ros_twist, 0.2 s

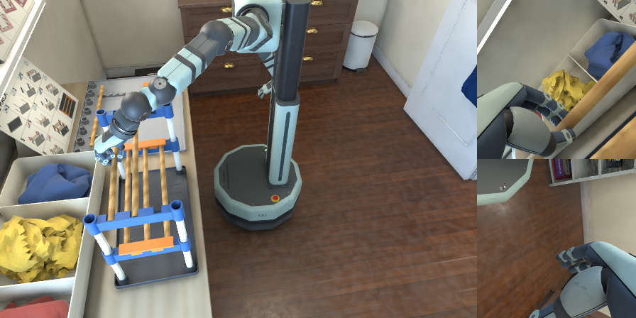R -96 -347 558, -15 -52 -84, 96 12 -25, 81, tips 13 -10 103, 18 89 104, 3 90 105, -11 90 102. L 501 662 1143, 0 0 -100, -99 -13 0, 11, tips 13 -28 104, 20 -51 105, 6 -52 106, -8 -36 47. Base. Camera 213 1337 1854, -5 -67 -74, -100 8 0

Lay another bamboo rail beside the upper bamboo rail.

right_twist: {linear: {x: 0.000, y: 0.000, z: 0.000}, angular: {x: 0.00, y: 0.00, z: 0.00}}
right_gripper: {position: 0.081}
right_thumb: {thumb_x: 0.000, thumb_y: 0.000, thumb_z: 0.000}
right_index: {index_x: 0.000, index_y: 0.000, index_z: 0.000}
right_middle: {middle_x: 0.000, middle_y: 0.000, middle_z: 0.000}
right_ring: {ring_x: 0.000, ring_y: 0.000, ring_z: 0.000}
left_twist: {linear: {x: 0.002, y: 0.001, z: 0.004}, angular: {x: 0.00, y: 0.00, z: 0.00}}
left_gripper: {position: 0.000}
left_thumb: {thumb_x: -0.006, thumb_y: 0.027, thumb_z: 0.009}
left_index: {index_x: 0.002, index_y: -0.010, index_z: 0.001}
left_middle: {middle_x: 0.001, middle_y: -0.011, middle_z: 0.004}
left_ring: {ring_x: 0.000, ring_y: 0.000, ring_z: 0.000}
cmd_vel: {linear: {x: 0.000, y: 0.000}, angular: {z: 0.00}}
